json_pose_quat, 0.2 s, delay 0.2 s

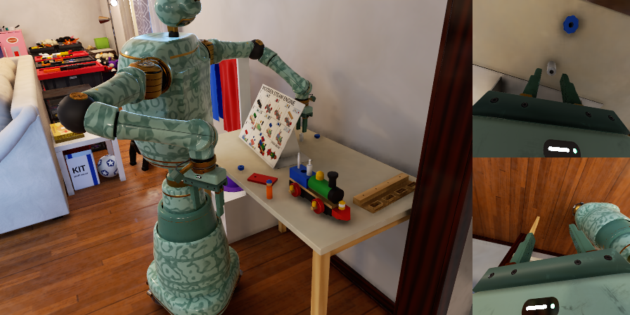R 320 -467 181, 0 0 -100, -96 26 0, 68. L 456 453 67, 0 0 -100, 71 -71 0, 38. Base. Camera 657 -1221 711, -28 86 -43, 96 28 -6
{"right": {"position": [0.320, -0.467, 0.181], "rotation": [0.001, -0.606, 0.795, -0.001], "gripper": 0.068}, "left": {"position": [0.456, 0.453, 0.067], "rotation": [0.000, -0.924, -0.381, 0.002], "gripper": 0.038}, "base": [0.000, 0.000, 0.000]}

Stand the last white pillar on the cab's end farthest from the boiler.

{"left": {"position": [0.456, 0.454, 0.040], "rotation": [0.000, -0.924, -0.381, 0.001]}}
